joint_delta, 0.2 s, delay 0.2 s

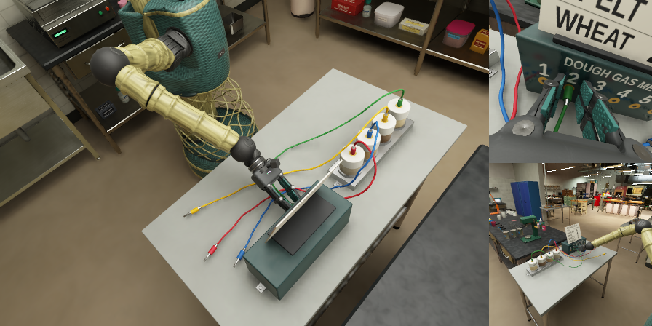R joints 146 49 4 99 24 25 114, 888 -619 72, 85 -24 -46, -27 -96 1, 30. Torso joints 479. Camera 1139 -1060 968, -41 45 -79, 85 51 -15

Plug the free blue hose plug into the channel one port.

R557417420521640502496509
